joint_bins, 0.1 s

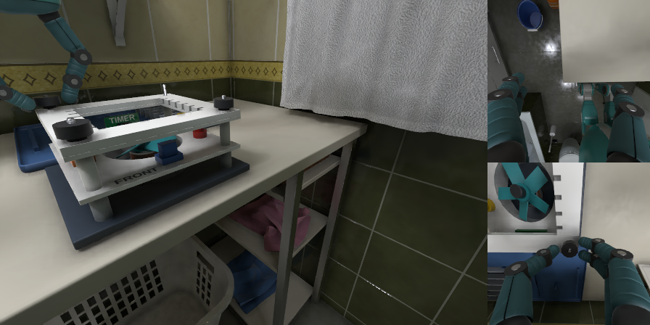R joints 112 45 -64 89 88 -99 -29, 545 -54 853, 2 -1 -100, -13 99 -1, 29, tips 0 -23 145, 12 23 146, -12 23 147. L joints 75 82 -18 131 -76 111 -21, 382 269 904, 0 0 -100, 0 -100 0, 126, tips 0 75 145, 12 -74 147, -12 -74 147. Torso joints 345. Base. Head -40 26. Camera 160 -59 897, 69 -58 -44, -64 -77 0

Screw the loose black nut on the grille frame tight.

128 128 129 129 127 128 84 58 128 128 128 128 128 128 128 128 128 128 128 128 128 128 128 128 255 128 128 128 128 128 128 128 128 128 128 128 128 128 128 128
